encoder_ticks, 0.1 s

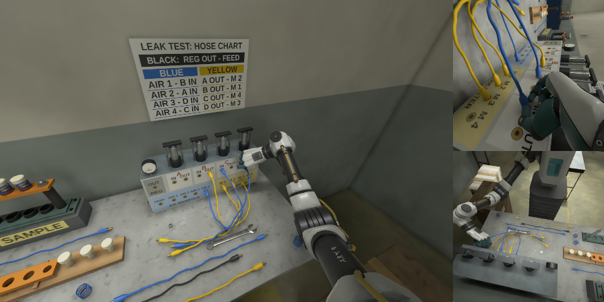R joints 43 32 72 74 -86 -113, 625 -348 997, 70 9 -71, -12 99 0, 2, tips 21 34 105, 18 59 108, 6 45 63, -10 43 56, -22 41 51. Torso joints 378. Base. Head -22 33. Camera 78 -38 1499, 77 -31 -56, -38 -93 0
2537,2408,2865,2887,1071,758,2,21,34,105,18,59,108,6,45,63,-10,43,56,-22,41,51,378,0,0,2048,1797,2425

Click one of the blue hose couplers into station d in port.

2557,2396,2833,2875,1073,739,0,21,58,89,24,34,89,6,44,63,-10,43,56,-21,41,52,378,0,0,2048,1797,2425
